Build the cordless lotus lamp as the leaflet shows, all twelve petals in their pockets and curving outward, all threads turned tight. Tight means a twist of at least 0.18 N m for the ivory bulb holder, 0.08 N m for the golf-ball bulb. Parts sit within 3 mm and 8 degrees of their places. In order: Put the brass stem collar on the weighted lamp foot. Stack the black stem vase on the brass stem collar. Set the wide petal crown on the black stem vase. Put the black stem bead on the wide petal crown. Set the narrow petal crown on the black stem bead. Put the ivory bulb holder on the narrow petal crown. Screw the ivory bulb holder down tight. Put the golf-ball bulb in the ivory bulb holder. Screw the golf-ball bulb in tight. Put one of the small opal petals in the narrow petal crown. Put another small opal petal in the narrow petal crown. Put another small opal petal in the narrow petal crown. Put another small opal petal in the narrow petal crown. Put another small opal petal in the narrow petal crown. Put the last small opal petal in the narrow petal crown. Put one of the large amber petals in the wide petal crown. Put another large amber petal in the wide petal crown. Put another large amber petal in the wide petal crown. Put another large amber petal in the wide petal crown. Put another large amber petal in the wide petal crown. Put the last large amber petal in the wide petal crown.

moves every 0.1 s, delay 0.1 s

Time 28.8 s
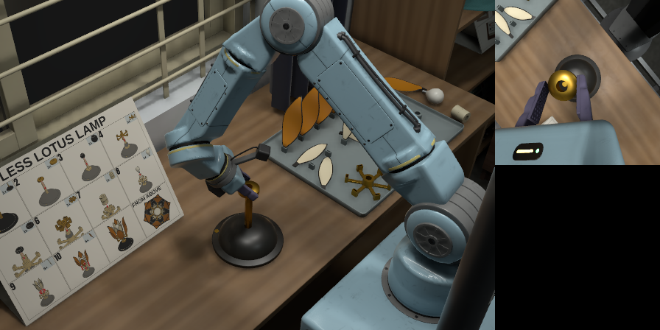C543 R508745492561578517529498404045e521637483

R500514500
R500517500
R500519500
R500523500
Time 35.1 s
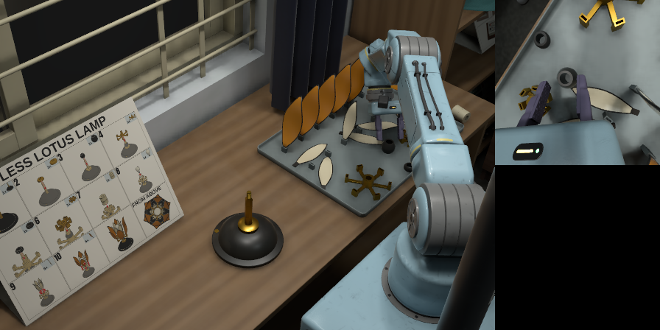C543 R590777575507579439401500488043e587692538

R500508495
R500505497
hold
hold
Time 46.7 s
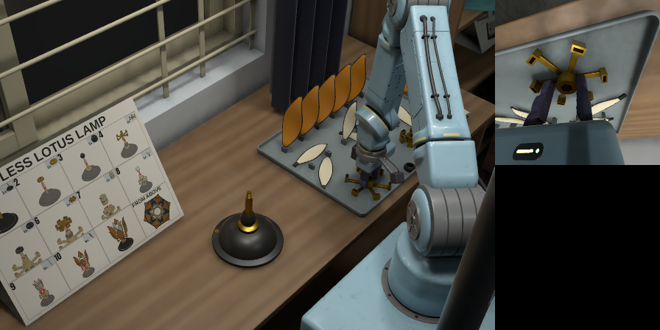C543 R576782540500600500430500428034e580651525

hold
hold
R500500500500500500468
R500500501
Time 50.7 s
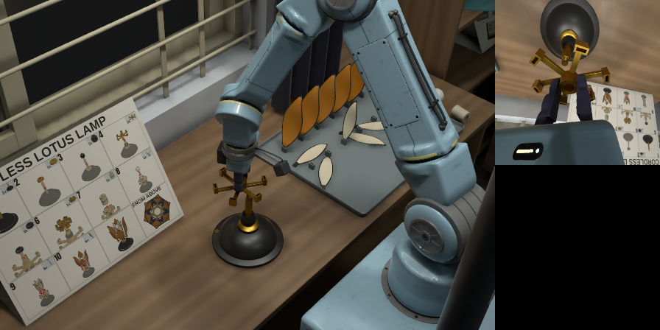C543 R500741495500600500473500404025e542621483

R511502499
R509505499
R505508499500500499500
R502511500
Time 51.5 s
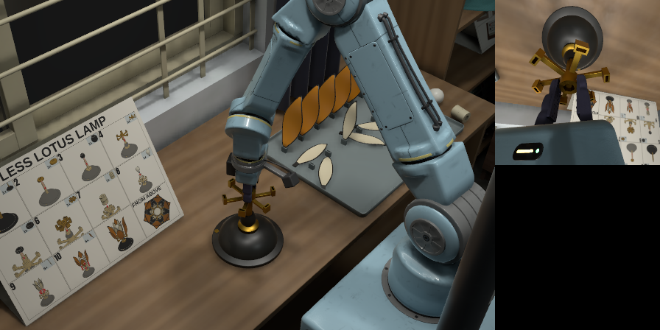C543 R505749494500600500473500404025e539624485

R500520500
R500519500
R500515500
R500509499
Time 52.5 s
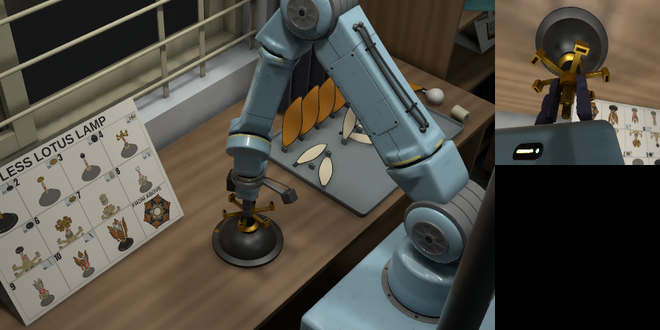C543 R505760494500600500473500404025e530632487

R500500498
R499500498
R499500499
R500500499
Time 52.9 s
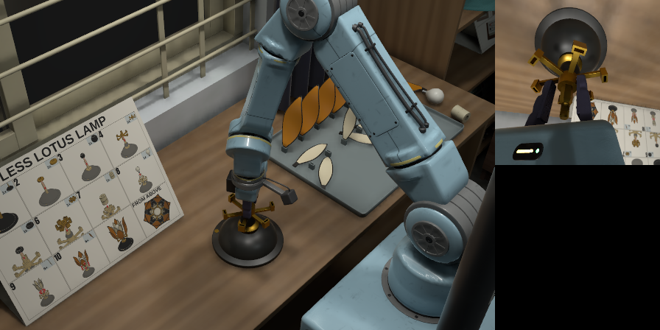C543 R505760494500600500473500404035e530631486

hold
hold
hold
R500492500
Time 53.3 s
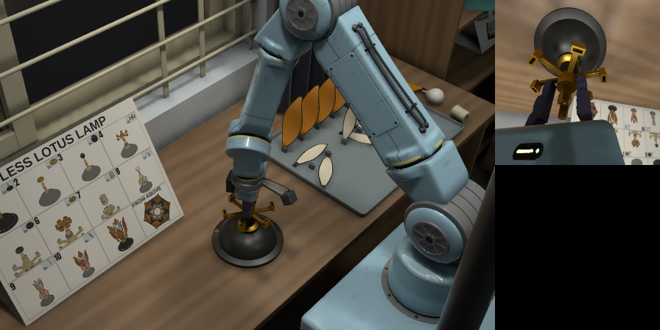C543 R505760493500600500473500404035e529631486

R500484500
R500474500
R500467500
R502465501
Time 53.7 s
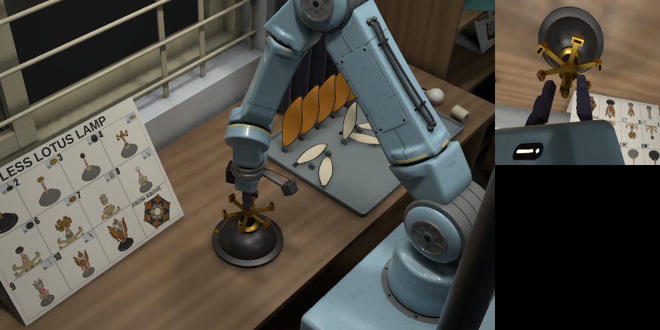C543 R504751493500600500473500404035e534627485

R506468504500501500503
R517480511
R530492518499502500500
R541502525499504500500
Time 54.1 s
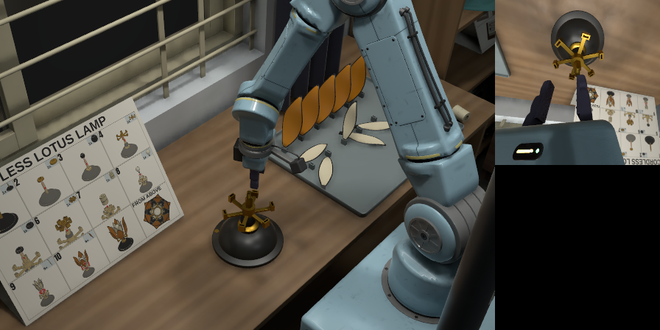C543 R510740497500600500472500404038e546618482

R548507530500506500500
R551510531500508500500
R551511531500508500500
R551512531500507500500
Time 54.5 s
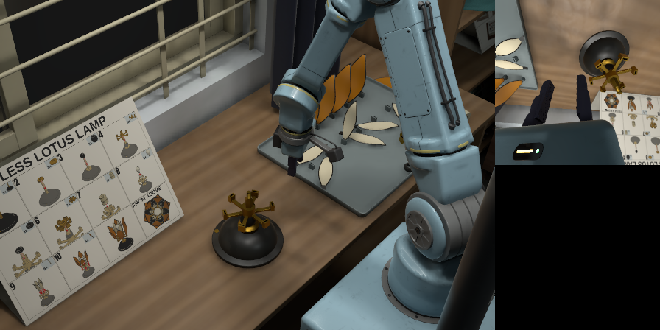C543 R531743510500600499462499407038e558618489

R551513530500507500500
R551514531500508500500
R550514531501508499500
R550514531501508499500
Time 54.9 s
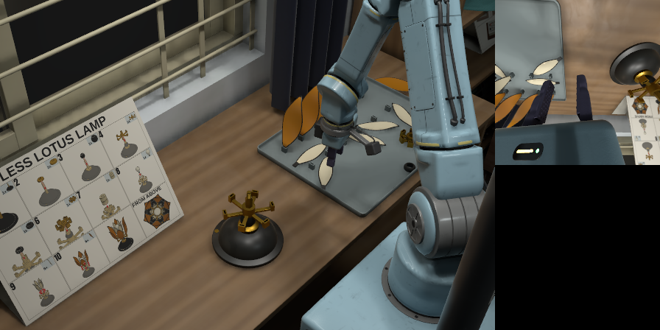C543 R553749523500600499452499412038e571621499

R549514530500508500500e539515520
R551515530500508500500
R551516531500508500500
R548517530500507500500
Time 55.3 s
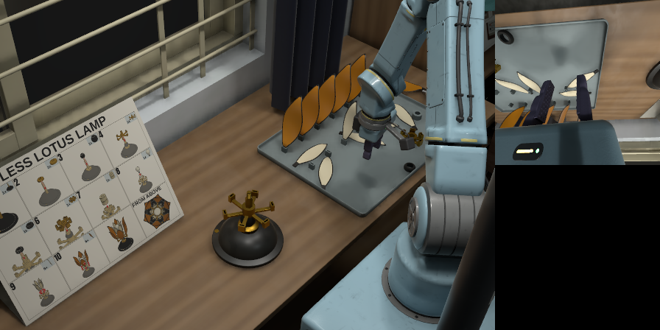C543 R576756537500600499442500419038e587628508

R548518529501507500500
R546519528501507500500
R542520525500506500500
R531521519
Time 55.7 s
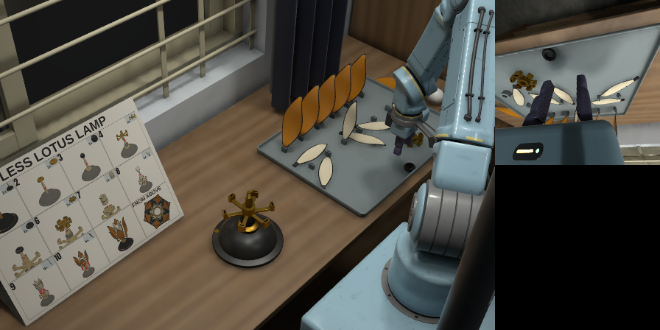C543 R597764550500600500433499425038e604638515

R520521512501502499500
R509517506501501499500
R502512502
R500507500
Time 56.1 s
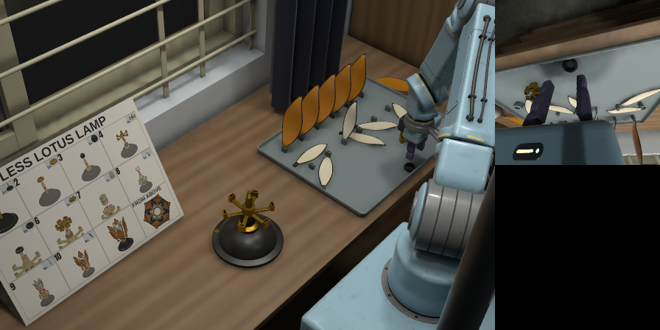C543 R604772554500600500432500427038e610647520

hold
hold
hold
hold
R500504500
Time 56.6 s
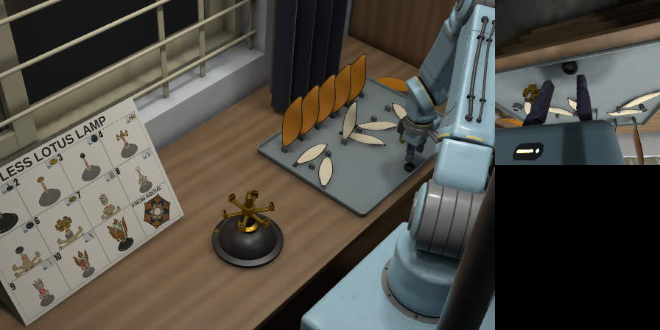C543 R604773554500600500432500427038e610648521

R499509500
R498514499
R498517499
R499517500
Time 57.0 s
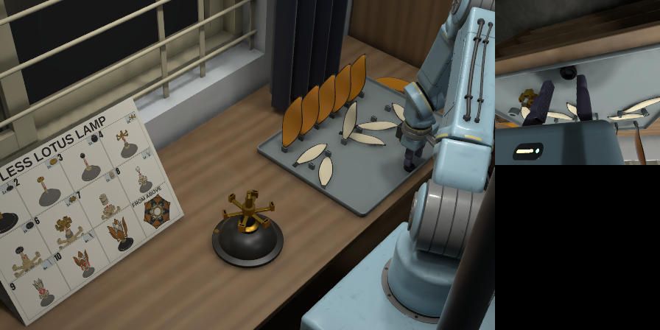C543 R604778554500600500432500427038e609651522

R500515500
R500510500
R500506500
hold
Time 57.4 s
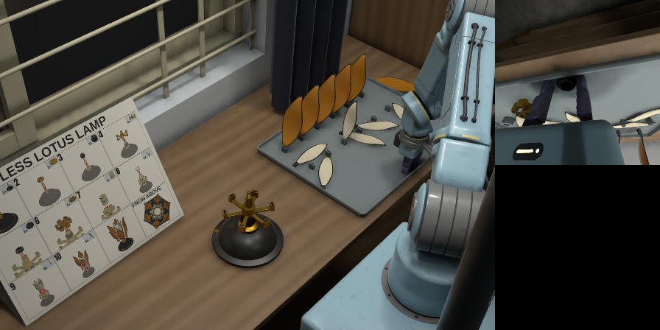C543 R604784554500600500432500427038e608656525

hold
R500500500500500500495
hold
hold
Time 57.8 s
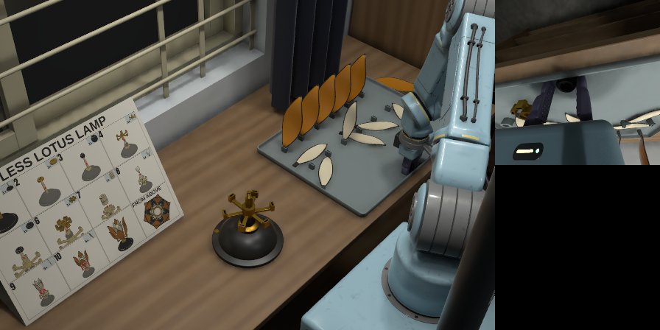C543 R604784554500600500432500427033e608657526

hold
R500500501500500500467
hold
hold
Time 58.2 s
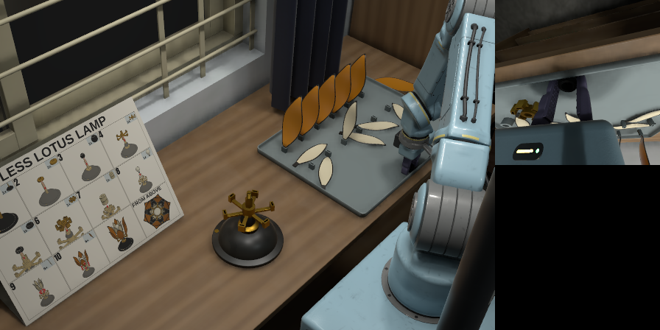C543 R604784554500600500432500427028e608657526

R501500500
hold
hold
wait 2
R500492500
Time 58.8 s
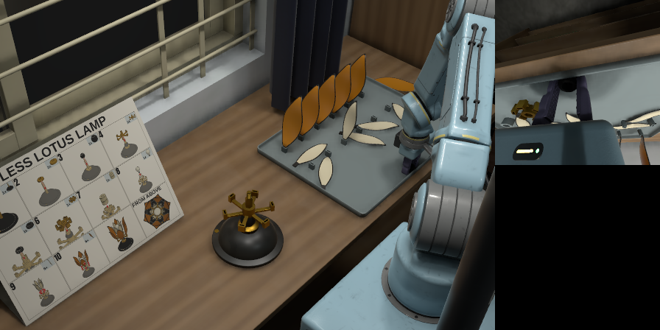C543 R604784554500600500432500427027e608657526

R498483500
R492475498
R484471497
R468471493
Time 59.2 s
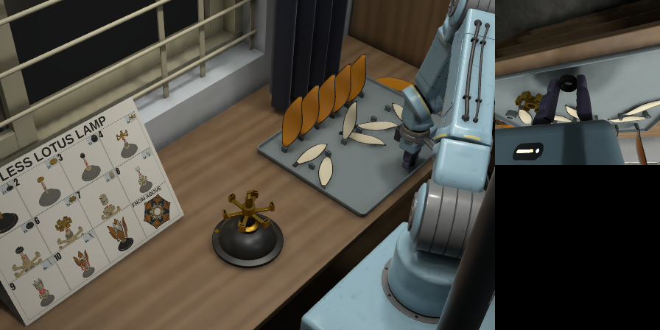C543 R602777554500600500432500427027e608651523

R453474489
R446477486
R444478483
R445480481
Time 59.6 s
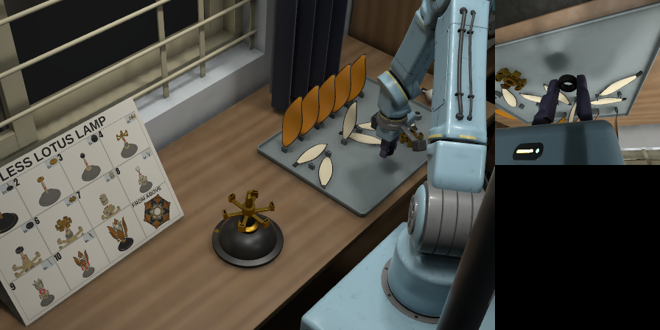C543 R584765550500600500432501427027e594640518

R444481480
R446482478
R444481476e466485482
R446483474e468487481
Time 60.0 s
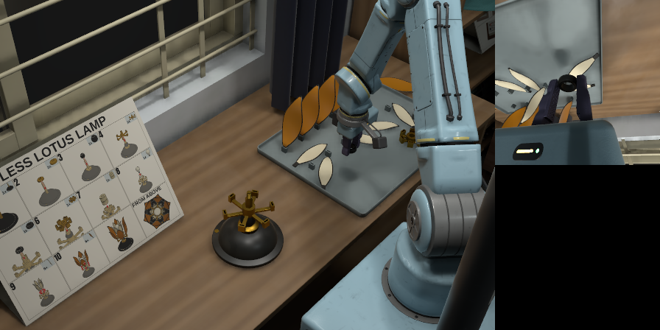C543 R559757541500600500432501427027e575631511

R446484473
R448485470
R449485468
R450487466
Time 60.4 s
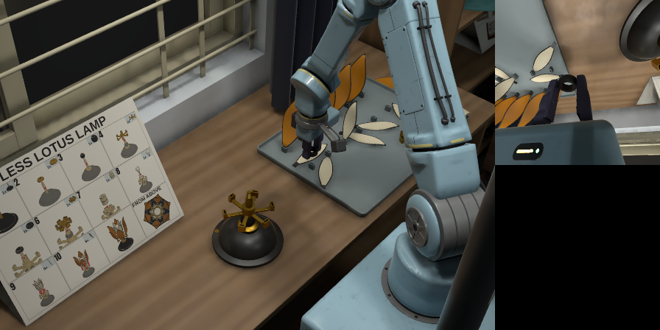C543 R535749528500600500431500427027e561626501

R451489463
R454491461
R458493461
R465496465
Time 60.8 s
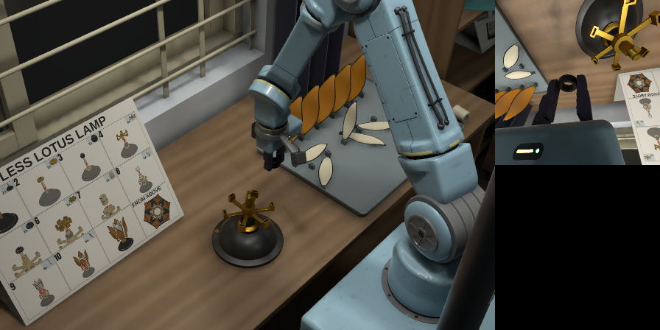C543 R514744512500600500432501427027e547622489

R473498471
R482499479
R489500487
R495500494
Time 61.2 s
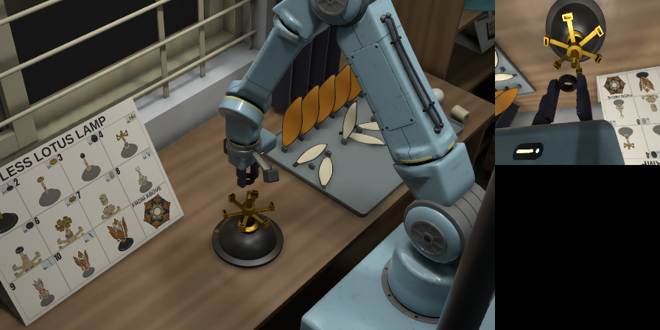C543 R502743499500600500431501427027e539622481

hold
hold
hold
hold
R502500498499500499500
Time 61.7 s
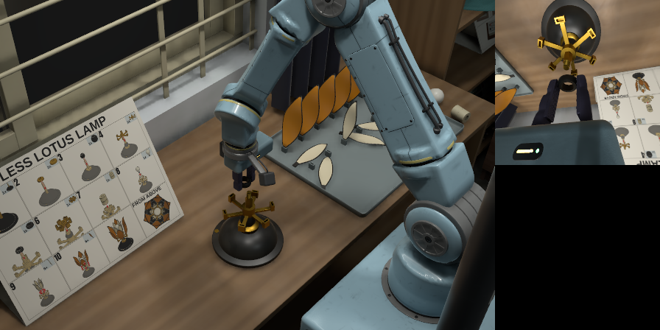C543 R500743497500600500432500427027e538622480

R504501496
R506503495499500499500
R506505495499500499500
R504508496
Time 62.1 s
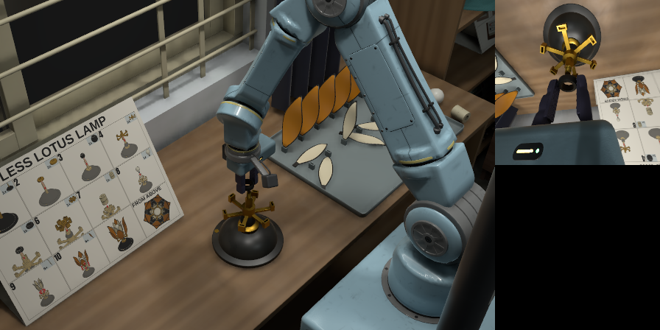C543 R502744495502600499432500427027e538622480

R502511498499500500500
R501512499
R500513500
R499513500
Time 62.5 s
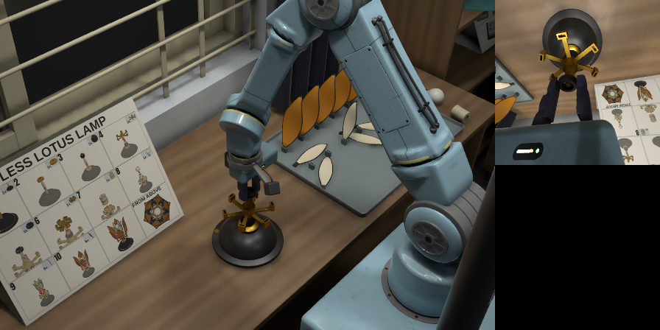C543 R503749495502600498431499427027e536624482

R500514500
R500513500
R500512500
R500508500
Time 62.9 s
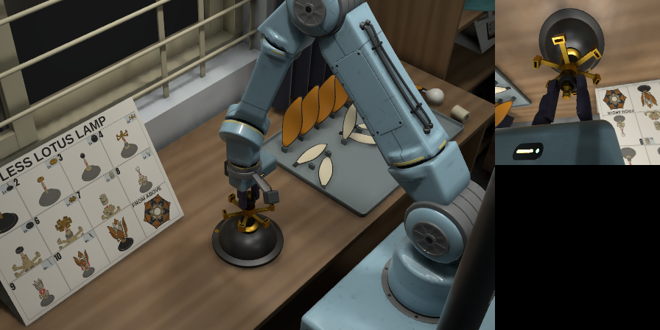C543 R503755495502600498432500427027e532628483

R500504500
hold
R500501500
hold
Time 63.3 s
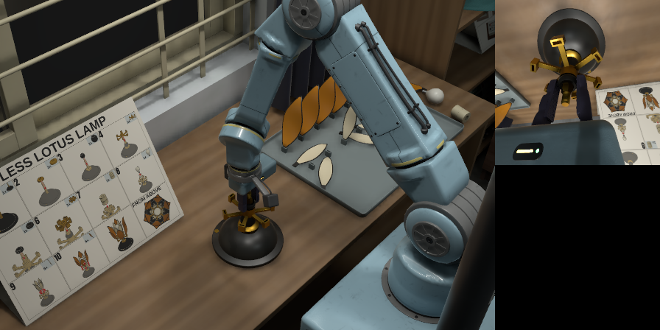C543 R503756495502600498432500427027e530630484

hold
R500500499500500500510
hold
R499500499
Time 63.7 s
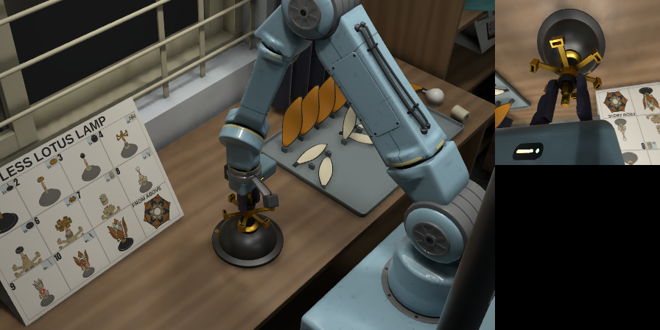C543 R503756494502600498432500427034e530630484

R498500499
hold
hold
hold
R500492500
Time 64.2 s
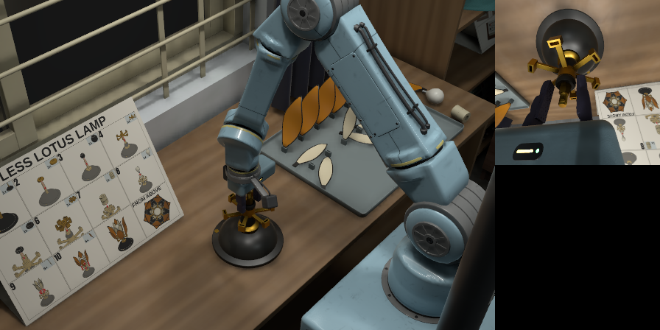C543 R502756494502600498432500427038e530630484

R500483500
R501474500
R501468501
R506471505
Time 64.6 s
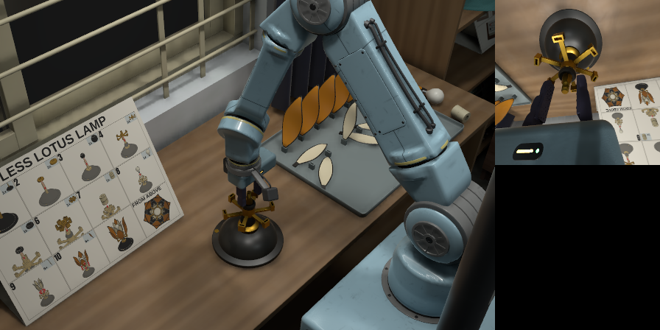C543 R502750494502600498432500427038e534625482

R514478512500501500533
R526489523500502500500
R535498531500504500500
R542505536500506500500
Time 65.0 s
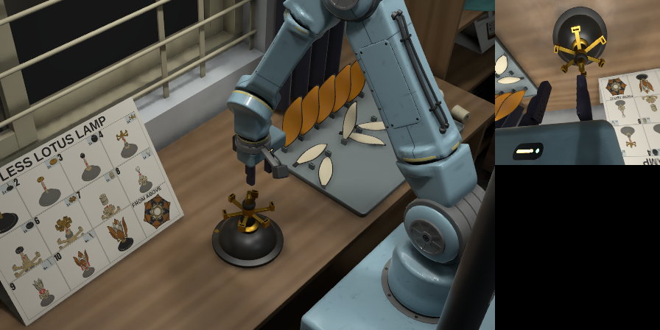C543 R509740500502600498430500428047e545619481

R544508538500507500500e526504524
R546509539501508500500e527506526
R545510540501508500500e527507525
R545510539500508500500
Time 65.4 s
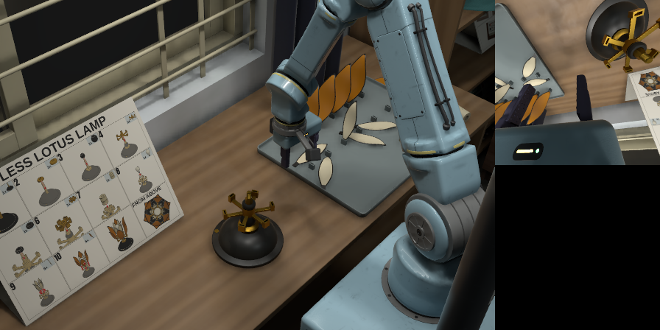C543 R528743516501600498423500436071e556620491

R545511539500508500500
R545511538501508500500
R545512538501508500500
R545512539501508500500
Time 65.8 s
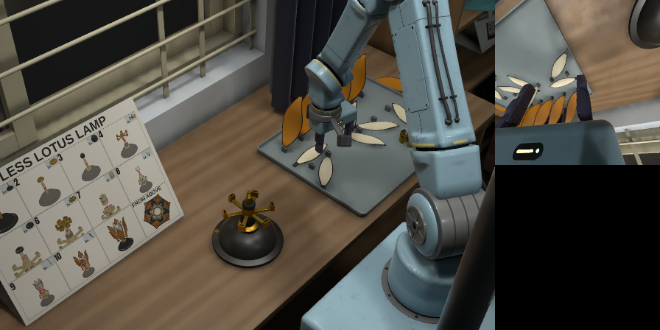C543 R548748533501600498416500446071e568625502

R544512538501508500500
R545513539501508500500
R544513539500508500500
R543513538500508500500
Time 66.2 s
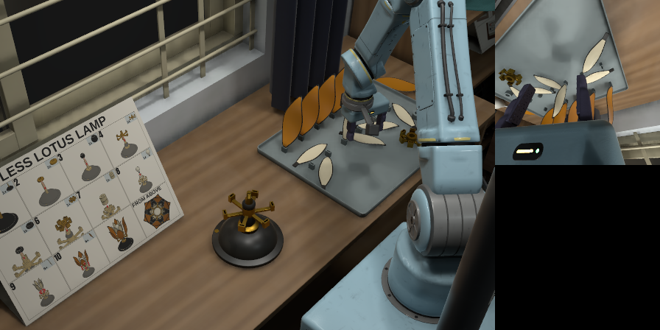C543 R568753551500600499410500456071e581632512

R544514538501508500500
R544515537501507500500
R544516537501507500500
R539517534501507500500
